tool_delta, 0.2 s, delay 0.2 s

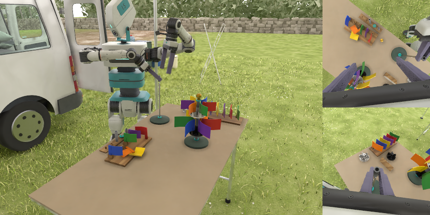R -17 427 1573, 69 70 16, 23 0 -97, 16. L 22 311 1366, -19 98 -5, -28 0 96, 128. Base. Camera 1527, 0 38 93, 100 1 0

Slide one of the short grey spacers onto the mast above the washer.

R494501505500500500484 L500500500 B500500500
